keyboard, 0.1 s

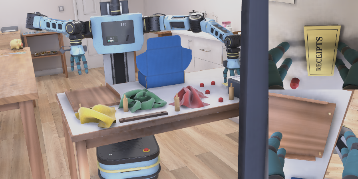R -318 350 1637, 0 100 0, -46 0 89, 112, tips 19 -66 131, 19 66 131, -19 66 131, -19 -66 131. L 490 476 1625, 0 100 0, 10 0 -99, 87, tips 19 51 131, 19 -52 131, -19 -52 131, -19 53 131. Base. Camera 491, -2 28 96, 100 7 0

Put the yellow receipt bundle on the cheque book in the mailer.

L> x22 thumb 0 -4 0 index 0 3 0 middle 0 3 0 ring 0 -3 0
